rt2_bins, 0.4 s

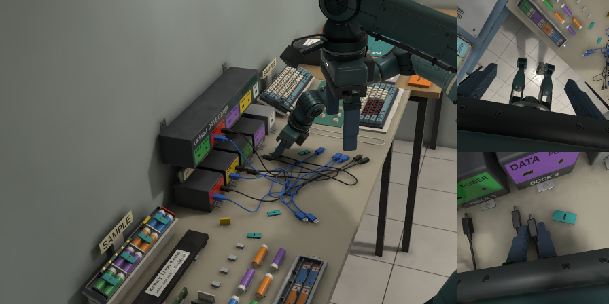R 480 -547 18, 43 -26 -87, -53 -85 -1, 17. L 454 103 466, 0 0 -100, 0 -100 0, 110. Base. Camera 650 893 915, -1 -85 -52, -100 6 -7

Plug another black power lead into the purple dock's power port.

0 129 127 127 128 128 128 216 128 128 128 128 128 128 0 128 128 128
